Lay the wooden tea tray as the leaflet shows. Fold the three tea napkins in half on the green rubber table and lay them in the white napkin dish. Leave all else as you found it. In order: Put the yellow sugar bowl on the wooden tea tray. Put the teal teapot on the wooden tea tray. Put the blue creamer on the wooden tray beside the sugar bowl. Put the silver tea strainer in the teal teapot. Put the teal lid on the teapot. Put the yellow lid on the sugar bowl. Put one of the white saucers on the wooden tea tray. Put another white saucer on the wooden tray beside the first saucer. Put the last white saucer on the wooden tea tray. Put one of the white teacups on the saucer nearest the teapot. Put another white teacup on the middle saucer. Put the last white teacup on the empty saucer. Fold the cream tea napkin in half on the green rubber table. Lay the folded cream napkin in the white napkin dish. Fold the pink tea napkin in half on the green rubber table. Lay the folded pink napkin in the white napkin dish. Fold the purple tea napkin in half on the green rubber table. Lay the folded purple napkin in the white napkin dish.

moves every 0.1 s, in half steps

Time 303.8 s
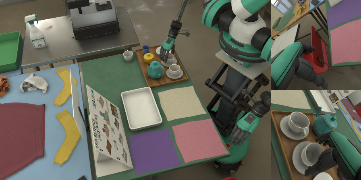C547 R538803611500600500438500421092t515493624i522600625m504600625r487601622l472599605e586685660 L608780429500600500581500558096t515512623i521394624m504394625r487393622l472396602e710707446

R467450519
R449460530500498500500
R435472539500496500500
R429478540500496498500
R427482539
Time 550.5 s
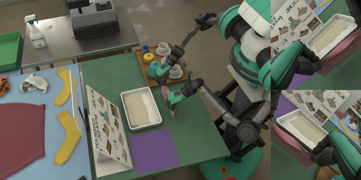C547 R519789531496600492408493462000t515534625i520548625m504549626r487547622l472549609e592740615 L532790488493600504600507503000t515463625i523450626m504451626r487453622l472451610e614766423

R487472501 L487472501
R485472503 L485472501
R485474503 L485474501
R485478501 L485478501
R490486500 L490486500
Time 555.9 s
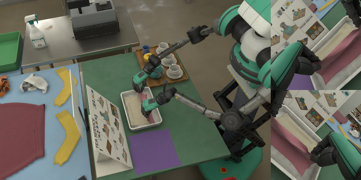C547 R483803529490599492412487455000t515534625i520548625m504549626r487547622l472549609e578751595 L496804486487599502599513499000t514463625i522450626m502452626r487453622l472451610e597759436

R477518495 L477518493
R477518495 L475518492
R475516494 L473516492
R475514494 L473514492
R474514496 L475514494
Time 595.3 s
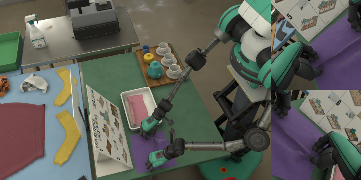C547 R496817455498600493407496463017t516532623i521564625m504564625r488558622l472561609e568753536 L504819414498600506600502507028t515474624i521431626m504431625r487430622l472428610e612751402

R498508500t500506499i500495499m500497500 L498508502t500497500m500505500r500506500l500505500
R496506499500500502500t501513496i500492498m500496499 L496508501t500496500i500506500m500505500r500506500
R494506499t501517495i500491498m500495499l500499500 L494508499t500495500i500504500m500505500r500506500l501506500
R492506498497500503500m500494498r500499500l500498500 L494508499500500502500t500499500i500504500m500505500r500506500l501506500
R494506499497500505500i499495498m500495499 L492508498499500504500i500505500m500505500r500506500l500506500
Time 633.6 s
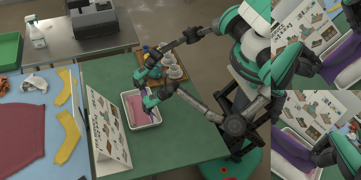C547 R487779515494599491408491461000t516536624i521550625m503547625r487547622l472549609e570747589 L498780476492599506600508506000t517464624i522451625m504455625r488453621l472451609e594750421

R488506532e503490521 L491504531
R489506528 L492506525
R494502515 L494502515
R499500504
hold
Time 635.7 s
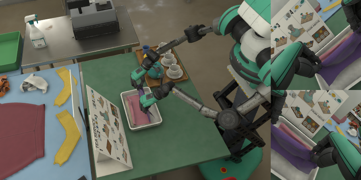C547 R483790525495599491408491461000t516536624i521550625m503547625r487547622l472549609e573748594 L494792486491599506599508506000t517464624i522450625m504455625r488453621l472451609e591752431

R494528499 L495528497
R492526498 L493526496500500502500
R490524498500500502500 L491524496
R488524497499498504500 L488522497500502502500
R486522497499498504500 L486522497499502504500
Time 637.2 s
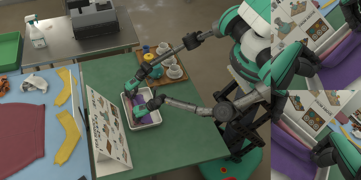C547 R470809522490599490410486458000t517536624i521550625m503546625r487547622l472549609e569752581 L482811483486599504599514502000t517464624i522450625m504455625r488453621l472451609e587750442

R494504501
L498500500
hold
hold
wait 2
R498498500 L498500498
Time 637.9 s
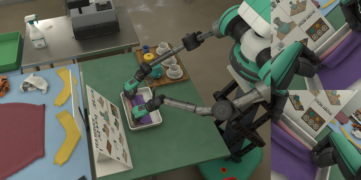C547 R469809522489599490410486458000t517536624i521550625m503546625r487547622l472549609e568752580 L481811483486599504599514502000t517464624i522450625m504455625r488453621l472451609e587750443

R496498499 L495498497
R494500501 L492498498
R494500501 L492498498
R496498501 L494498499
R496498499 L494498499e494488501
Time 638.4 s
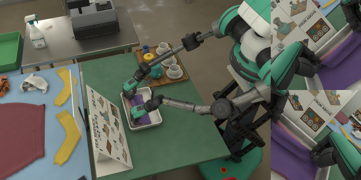C547 R468809522489599490410486458000t517536624i521550625m503546625r487547622l472549609e568752579 L479811482486599504599514502000t517464624i522450625m504455625r488453621l472451609e586748444

Le492486498
hold
R500500500
hold
hold
Ri498488495 Lt500485495i498511496
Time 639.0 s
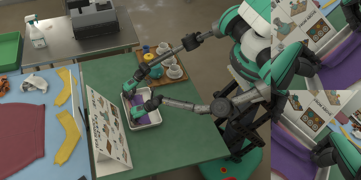C547 R468809522489599490410486458000t517536624i521550625m503546625r487547622l472549609e567751578 L479811482486599504599514502000t517464624i522450625m504455625r488453621l472451609e585747444

Rt500510497i499494498m501501499r500505500l499505501 Lt500490497i498505498m500497499r499495501l499495500
Rt499499499i500507500m500512500r500513500l499511501 Lt499501500i499493500m500488501r499486501l499487501
Rt499492501i501515500m500522503r500517500l500517500 Lt499508501i499484501m500484501r500483500l500481500
Rt499490501i501516500m500518501r500512500 Lt499510501i499483500m500482502r501488500
Ri500513500m500510500r500509500l501507499 L500498500i499487499m500488500r501491499l501492499
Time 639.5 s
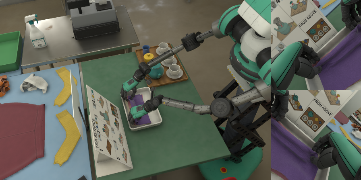C547 R468809522489599490410486458021t515529624i521564626m504566627r487563622l472565610e567751578 L479811482486599504599514502019t515471624i521436626m504438626r488437622l472433609e585747444

Ri500505499l501505499 Lt500504500i500495499r500496500l501497500
Rt500499500i500501500 Lt500501500i500499500
hold
hold
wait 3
R500496500 L500496500
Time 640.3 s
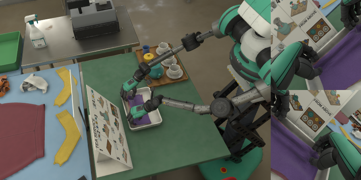C547 R468809522489599490410486458025t515527624i521567626m504566626r487567622l473569609e567751578 L479811482486599504599514502025t515473625i521433626m504434625r487433622l473432610e585747444

R500492500 L500494500
R500488500 L500490500
R502488500 L500486500
R502486502 L500486498
R500486502 L502486498
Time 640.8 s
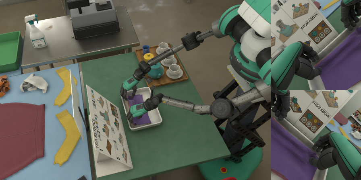C547 R468806522489599490410486458025t515527624i521567626m504566626r487567622l473569609e567751579 L479808482486599504599514502025t515473625i521433626m504434625r487433622l473432610e585746443

hold
L500498500
hold
hold
hold
R504500499500500498500
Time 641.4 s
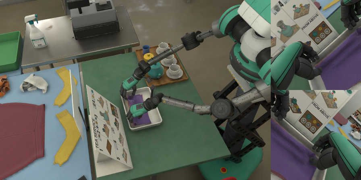C547 R468806522489599490410486458025t515527624i521567626m504567626r487567622l473569609e567751579 L479807482486599504599514502025t515473625i521433626m504434625r487433622l473432610e585746442

R505500497501502496500
R507502497502506492500
R507504497502506490500
R507504497502506490500
R507504495502506490500
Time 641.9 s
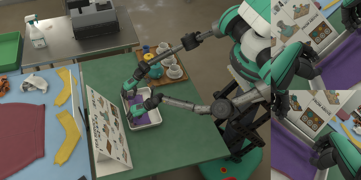C547 R470807522497600492407494463025t515527624i521567626m504567626r487567622l473569609e566750578 L479807482486599504599514502025t515473625i521433626m504434625r487433622l473432610e585746442

R507508495502504492500
R504510499
R502510500
R500512500
R500512500
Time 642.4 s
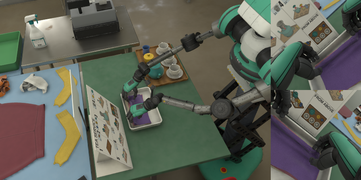C547 R470810521499600492407496464025t515527624i521567626m504567626r487567622l473569609e566751576 L479807482486599504599514502025t515473625i521433626m504434625r487433622l473432610e585746442

R502510500
R502510500
R500512500
R500512498
R500510498
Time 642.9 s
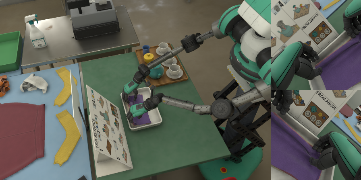C547 R470813521499600492407496464025t515527624i521567626m504566626r487567622l473569609e566751575 L479807482486599504599514502025t515473625i521433626m504434625r487433622l473432610e585746442

R500510500
R500510502
R500508500
hold
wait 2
L502498500
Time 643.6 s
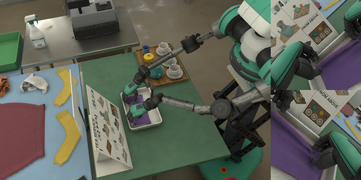C547 R470815521499600492407496464025t515527624i521567626m504566625r487567622l473569609e566752574 L479807482486599504599514502025t515473625i521433626m504434625r487433622l473432610e585746442

R502494500t500494500i500506500m501507500r500506500l500506500 L504492501t500505500i500495500m500494500r500494500l500494500
R502486500t500489500i500511500m501514499r500511500l500510500 L506484501t500511500i500489500m500489500r500489500l500488500
R502476500t500484500i500516500m500518499r500512500l500516500 L508474502t500516500i500484500m500484500r500485500l500484500
R502468500t500482500i500518500m500517500r500514500l500517500 L510468502t500518500i500482500m500483500r500483500l500485500
R502466500t500481500i500518500m500517501r500517500l500516498 L512466501t500519500i500482500m500482500r500482500l500486498
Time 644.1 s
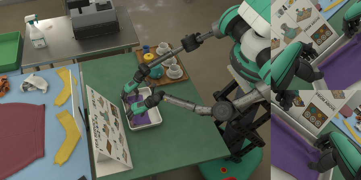C547 R471810521499600492407496464056t515512624i521582626m504584625r487580622l472585609e567751576 L481802482486599504599514502055t515488625i521418626m504418625r487418622l472415610e586747439

R502468500t500481500i500516500m500517500r500520500l500514496 L516464500t500519500i500484500m500482500r500483499l500487496
R502468502t500482499i500514500m500517500r500518500l500510495 L528464494t500518499i500486500m500482500r500485499l500485493
R504466501t500488498i500510499l500508496e496488518 L540464489t500513498i500490499m500487500r500486500l500488494
R514464501i500508499m500507500r500508500l500507496 L547464482i500492498r500491500
R525464506r500505500 L552464477t500503499l499496498e525504444
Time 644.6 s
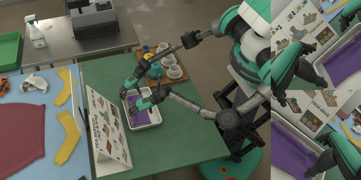C547 R472801521499600492407496464096t515489623i521604625m504605625r487603622l473599605e566749581 L489792480486599504599514502096t515512623i521397625m504394626r487394622l473397603e590749428

R535464508l499506497 L555466476
R543460510t500499500 L555468476
R545460510 L558474470501502496500
R545462510 L563482465501502494500
R550464507 L564486461500502492500
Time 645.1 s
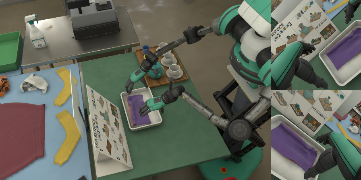C547 R482792524498600492407496464096t515487623i521605625m504606625r487607622l472604602e572748592 L503785473486599505599513502096t515512623i521394624m504394626r487393622l472396602e599751414

R552466506500498498500 L565488459500504492500
R556470507501496496500 L563486459499504494500
R562474506501494496500 L565486459499502494500
R563474504500492498500 L565486459502502492500e545482449
R563476502502492498500 L565486459502502492500e547478449
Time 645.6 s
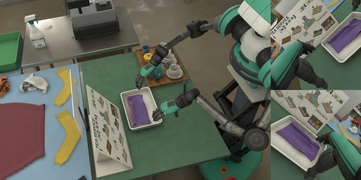C547 R499783526500600493408497460096t515488623i521605625m504606625r487607622l472605602e578744602 L522781461492600505600508499096t515512623i521394624m504394626r487393622l472396602e612748400

R565478503503494497500 L565488459500502492500e550476452
R563476502501494496500 L563488459500504492500
R563476504501494496500 L563486459
R561478504502492498500 L562488461501502494500
R551480503502494498500 L550490468501502494500
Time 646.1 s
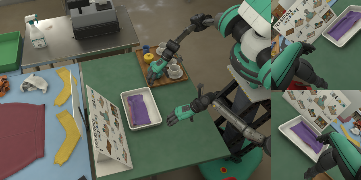C547 R517777527501600495411499455096t515488623i521605625m504606625r487607622l472605602e584738611 L540777450498600505600502497096t515512623i521394624m504394626r487393622l472396602e627741387

R536486502 L534492477499502494500
R518492502500498498500 L517496488
R504498501
hold
hold
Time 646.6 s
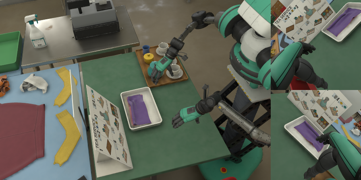C547 R522775527502600496412500453096t515488623i521605625m504606625r487607622l472605602e586736614 L545776447500600505600500496096t515512623i521394624m504394626r487393622l472396602e631737384

hold
L502500500
hold
hold
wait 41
E492499
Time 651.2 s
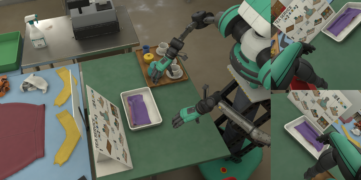C547 R522775527502600496412500453096t515488623i521605625m504606625r487607622l472605602e586736614 L545776447500600505600500496096t515512623i521394624m504394626r487393622l472396602e631737385

E468496
E435491
E406487
E393485
E399486
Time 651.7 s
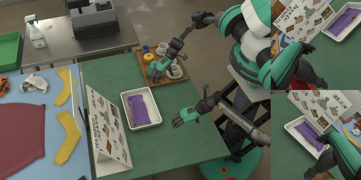C547 R522775527502600496412500453096t515488623i521605625m504606625r487607622l472605602e586736614 L545776447500600505600500496096t515512623i521394624m504394626r487393622l472396602e631737385

E423489
hold
hold
hold
hold
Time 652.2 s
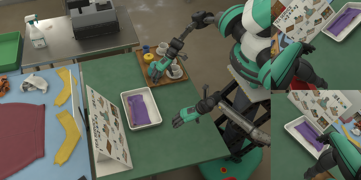C547 R522775527502600496412500453096t515488623i521605625m504606625r487607622l472605602e586736614 L545776447500600505600500496096t515512623i521394624m504394626r487393622l472396602e631737385

hold
hold
hold
hold
hold
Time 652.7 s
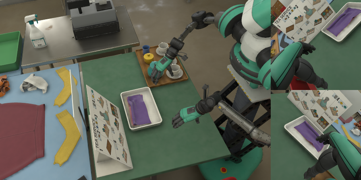C547 R522775527502600496412500453096t515488623i521605625m504606625r487607622l472605602e586736614 L545776447500600505600500496096t515512623i521394624m504394626r487393622l472396602e631737385

hold
hold
hold
hold
hold
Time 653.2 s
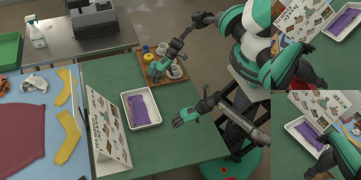C547 R522775527502600496412500453096t515488623i521605625m504606625r487607622l472605602e586736614 L545776447500600505600500496096t515512623i521394624m504394626r487393622l472396602e631737385

done
